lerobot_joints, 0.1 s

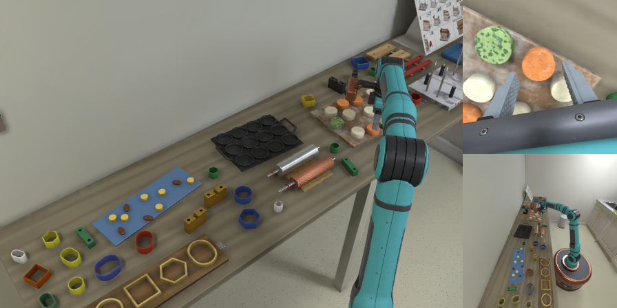R joints 74 19 82 0 78 -86, 281 -757 71, 0 1 -100, -20 98 1, 58. Camera 79 742 1181, 35 -65 -67, -88 -48 0
{"j1.pos": 73.9, "j2.pos": 19.4, "j3.pos": 82.4, "j4.pos": 0.3, "j5.pos": 78.3, "j6.pos": -85.7, "grip.pos": 52}

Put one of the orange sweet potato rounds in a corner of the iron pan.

{"j1.pos": 73.8, "j2.pos": 19.7, "j3.pos": 83.0, "j4.pos": 0.3, "j5.pos": 77.3, "j6.pos": -85.6, "grip.pos": 52}
